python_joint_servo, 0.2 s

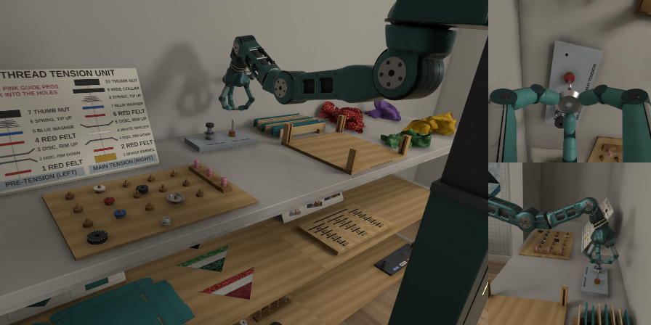R joints 5 68 48 -11 -78 -165, 723 -77 121, 0 0 -100, -93 37 0, 32, tips 0 -25 136, 20 12 136, -21 12 136. Torso joints 577. Base. Camera -267 725 431, 69 -62 -37, -63 -77 9
arm.servo_j([0.088, 1.189, 0.845, -0.189, -1.362, -2.877])
arm.gripper.move(0.032)
arm.move_thumb(0.000, -0.025, 0.136)
arm.move_index(0.020, 0.012, 0.136)
arm.move_middle(-0.021, 0.012, 0.136)
torso.move(0.577)
base.move(0.000, 0.000, 0.000)

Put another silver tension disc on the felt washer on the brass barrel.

arm.servo_j([0.091, 1.161, 0.845, -0.189, -1.334, -2.874])
arm.gripper.move(0.017)
arm.move_thumb(0.000, -0.023, 0.135)
arm.move_index(0.017, 0.010, 0.134)
arm.move_middle(-0.018, 0.011, 0.134)
